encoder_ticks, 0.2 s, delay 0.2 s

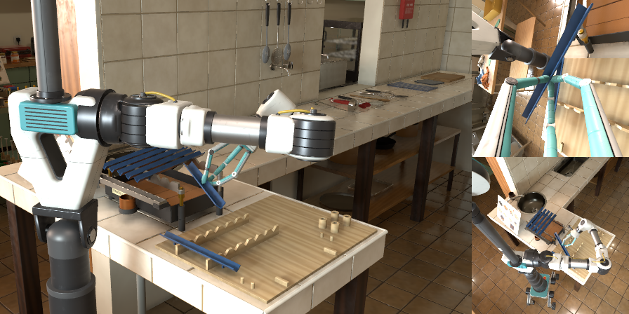R joints 87 95 -97 111 -51 92 -108, 262 -299 206, -34 60 -72, 40 -60 -69, 0, tips 0 -8 199, 5 3 199, -3 3 199. Torso joints 467. Base. Camera -1115 -669 743, 93 20 -31, 21 -98 2
3040,3123,947,3315,1467,3091,814,0,0,-8,199,5,3,199,-3,3,199,467,0,0,2048

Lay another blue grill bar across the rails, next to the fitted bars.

3029,3125,956,3349,1501,2897,985,10,0,5,194,-11,-7,191,15,-8,191,467,0,0,2048
